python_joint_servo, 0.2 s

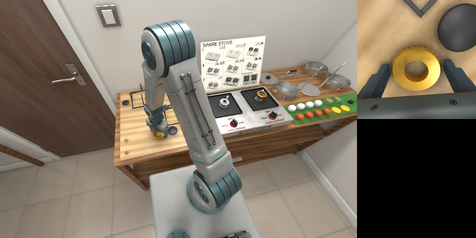R joints -19 34 3 129 -6 17 69, 416 146 22, 0 0 -100, -66 -75 0, 82. Torso joints 546. Base. Head -14 54. Camera -6 133 727, 57 -14 -81, -24 -97 0
arm.servo_j([-0.340, 0.601, 0.055, 2.244, -0.100, 0.298, 1.197])
arm.gripper.move(0.082)
torso.move(0.546)
base.move(0.000, 0.000, 0.000)
head.move(-0.237, 0.948)

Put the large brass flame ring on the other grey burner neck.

arm.gripper.move(0.042)
